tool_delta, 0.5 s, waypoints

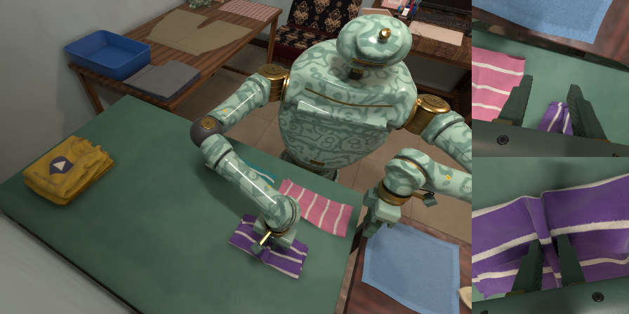R 130 768 296, 0 100 -1, -88 0 48, 18. L 378 630 297, -5 98 -17, -40 -18 -90, 41. Base. Camera 1541, 3 77 64, 100 -3 0

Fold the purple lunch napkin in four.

R500501503500500500488 L500500500 B500500500
